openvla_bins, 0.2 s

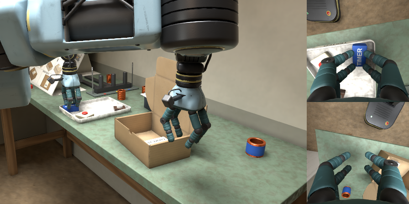R 75 87 721, -4 95 32, -79 -23 57, 32, tips 19 -24 131, 19 24 131, -19 24 131, -19 -24 131. L -345 8 1244, -3 94 34, -52 -31 79, 20, tips 19 20 129, 19 -16 130, -19 -13 129, -19 20 128. Base. Camera 454, 4 -95 -32

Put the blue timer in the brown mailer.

128 128 130 128 128 128 73 128 128 128 128 128 128 128 128 128 128 128 128 134 106 118 128 128 128 3 128 133 130 128 121 132 128 121 132 128 135 131 128 128 128
